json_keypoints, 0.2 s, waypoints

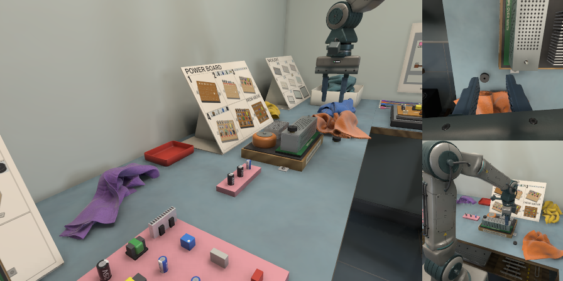R 436 -150 960, 0 0 -100, 100 9 0, 36. Base. Camera 309 660 1105, 56 -76 -35, -81 -58 -4
{"arm": {"points": [435.2, -150.1, 1080.1, 407.7, -153.1, 960.0, 463.6, -147.9, 960.2]}, "base": [0.0, 0.0, 0.000]}

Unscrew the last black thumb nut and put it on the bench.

{"arm": {"points": [455.0, -87.2, 1080.3, 434.8, -68.3, 960.2, 477.0, -105.4, 960.4]}}
